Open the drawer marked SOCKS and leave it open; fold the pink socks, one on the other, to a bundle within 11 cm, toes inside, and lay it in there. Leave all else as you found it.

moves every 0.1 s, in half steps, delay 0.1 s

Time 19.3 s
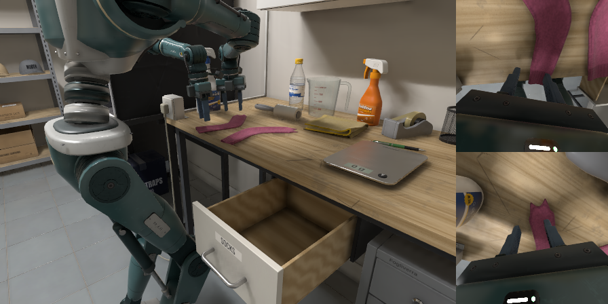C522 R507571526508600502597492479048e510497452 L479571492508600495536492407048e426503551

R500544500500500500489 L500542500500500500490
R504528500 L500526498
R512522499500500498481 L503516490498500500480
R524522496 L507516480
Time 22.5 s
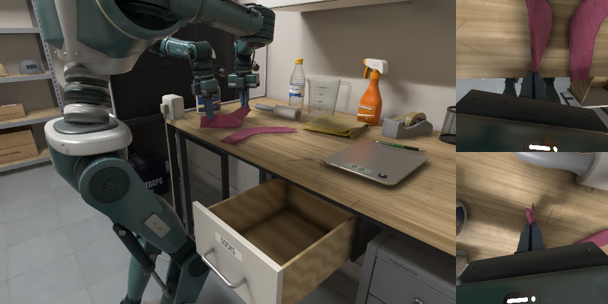C522 R521562518503600504588499452003e523493442 L486563484509599496546492412003e436502546

R559480452507540514500 L544482471500486500500
R559498454509540513500 L544498471500484500500
R555516453509540511500e536510434 L542516473502484500500
R553524453509540511500e530512434 L540526472502484500500
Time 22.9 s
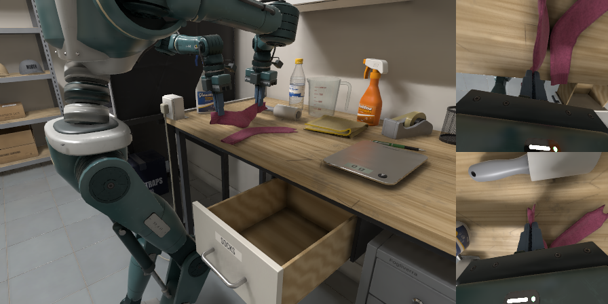C522 R533561507496599511568510428003e533494427 L496562477509600497556493418003e445503539

R543524451509542509500e526516433 L530522470500484500500
R533516452508542504500e522512435 L518516471500484500500
R525512451504542502500e518506439 L512512473502484500500
R525510451502542502500e516502443 L510512473502484500500
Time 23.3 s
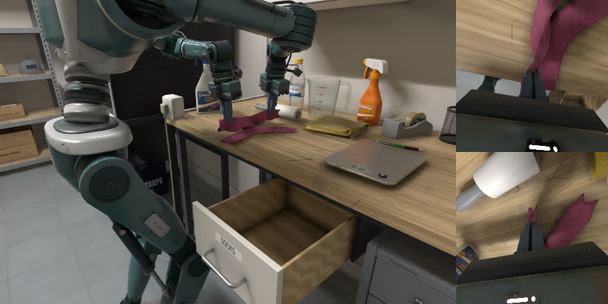C522 R541565496497598518542518411003e538496413 L500565471509600500566494425003e451506532

R523512449502542502500e513500447 L510512469500484500500
R523514449502542502500 L510512469500484500500
R521514449502542500500 L510514473500486500500
R521516451500540500500 L510518475500486500500
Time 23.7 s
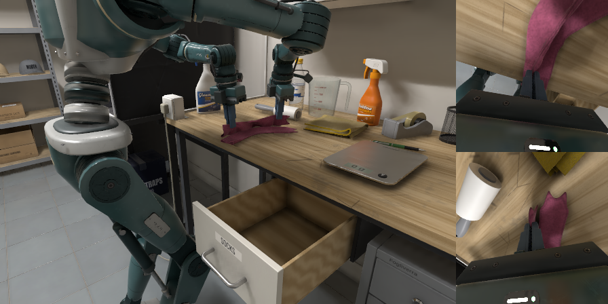C522 R546567485502598520511520403003e541497401 L503568464508600501574494433003e454509525

R519522457500530500500 L512520473500488500500
R516524465500518500500 L512524473500494500500
R509516479 L509516483500498500500
R505506490500502500521 L506504492500498500521
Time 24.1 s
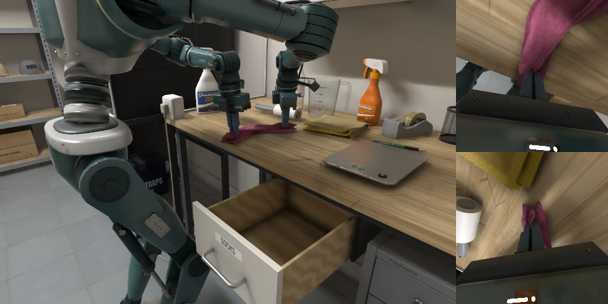C522 R550572477505598520496520402003e541498394 L505572459508600502578495438003e457511520

R500498494 L504498496
R499494492 L504498494
R499494488 L510498493
R499496482 L515496489
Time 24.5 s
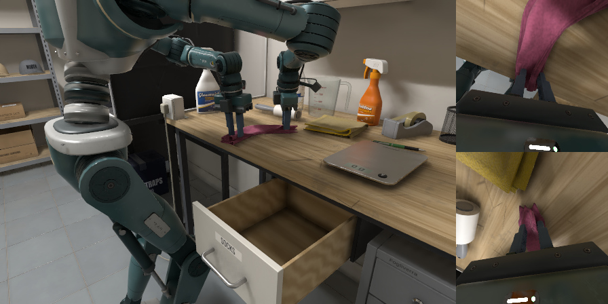C522 R550571476505598520495520402024e541498392 L506572458508600502578495438024e458511518

R500496472 L523494481
R498494466 L527494478
R499496476 L519496485
hold
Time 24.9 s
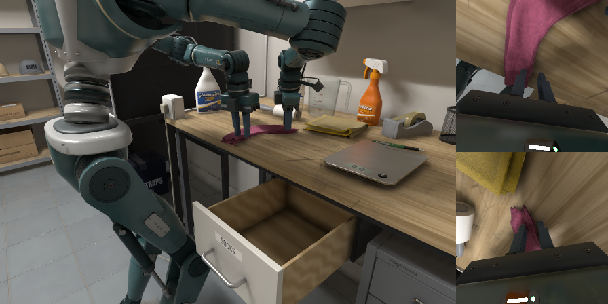C522 R550570470505598520495520402024e541497386 L511571454508600502578495438024e461510513

hold
hold
hold
R503468508498482500525 L489462515
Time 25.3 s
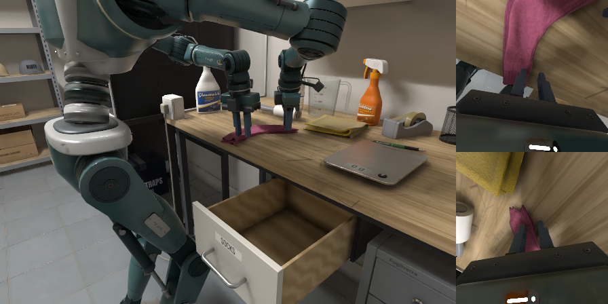C522 R550570470505598520495520402024e541497386 L511571454508600502578495438024e461510513

R509442517496462498500 L474426534500502500500
R509454517496450498500e507472518 L454430557500508502500e474474568
R505484510496442498500 L439450576500512506500e455482581
R505494508496440498500 L430464592500514506500e438482590
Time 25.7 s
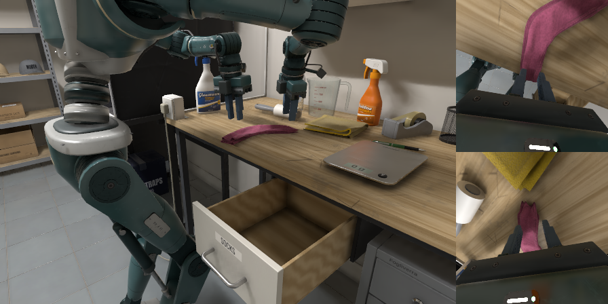C522 R551561473499598518530517406049e542492390 L502557466507600501575496434024e455504527

R503496508494440496500 L424470599500516506500e424480591
R505496510494440496500 L422476599500518506500e415480585
R507496510496438498500 L420476599502518506500
R507498510496440498500 L422476599501516508500
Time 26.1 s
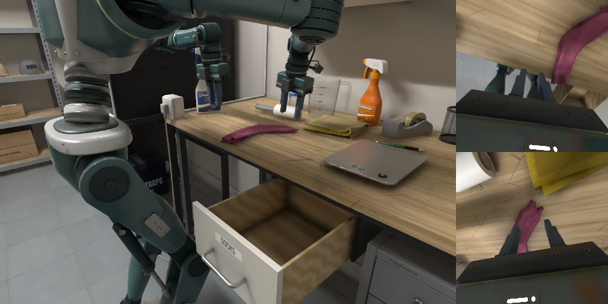C522 R552560475494599512570513430049e542491395 L485551488503600500566498425024e437499547

R507498510496440496500 L428478592500516508500
R507496512494440496500 L454488557
R507496512494438498500 L483496521
R509498511496438498500
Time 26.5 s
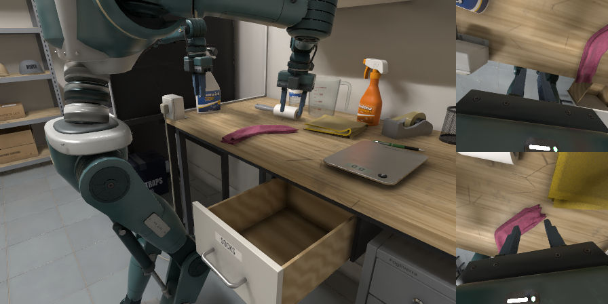C522 R554559477492600504594509468049e542491403 L475548500501600500561499421024e422495555

R509498509496444498500
R506498506496466498500e497490518
hold
hold
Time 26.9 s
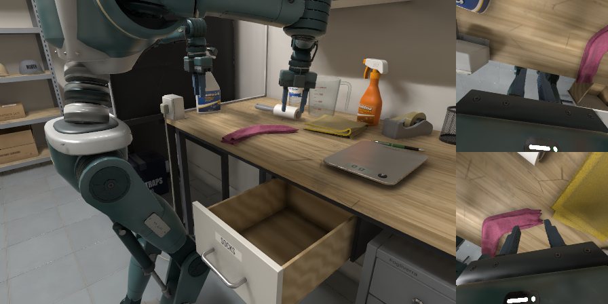C522 R555559479492600500600508494049e541490407 L475548500500600500561500421024e423495555

hold
R502532498
R502562494500502500500
R502566494
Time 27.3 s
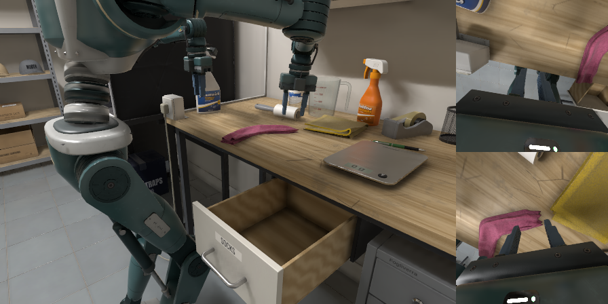C522 R555566478492600500599508494049e540493408 L475548500500600500561500421024e423495555

R502554496
R500544498
R500534498500502500489
R496520500
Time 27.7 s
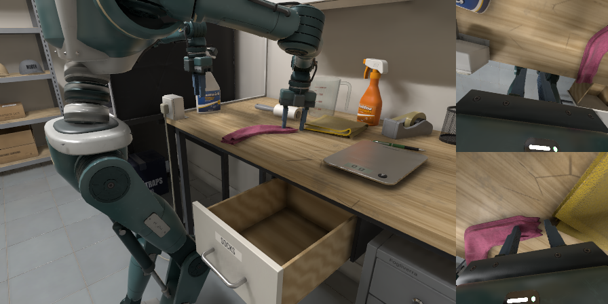C522 R556575478492600500599508493045e539498409 L475548500500600500561500421024e423495555

R488512499500500500490
R484512499500498500490
R484512499500500502490
R484512497498500502490
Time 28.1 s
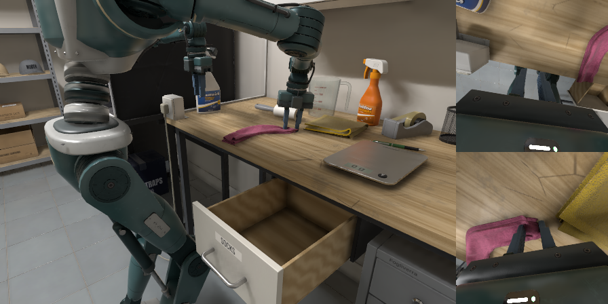C522 R554575478493600501599507493025e539498408 L475548500500600500561500421024e423495555

R484514499498500502490
R484514497498500500491
R484514497500500500493
R488514497500500500495
